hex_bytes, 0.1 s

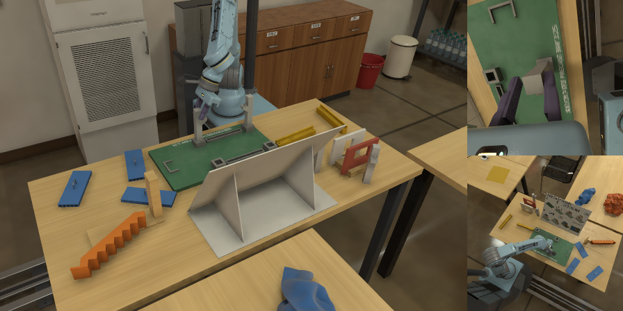R -111 660 1129, -39 89 -22, -50 0 87, 33. Base. Camera 809, 1 60 80, 100 -2 0

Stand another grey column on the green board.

7FB8147F0800800800891800800800
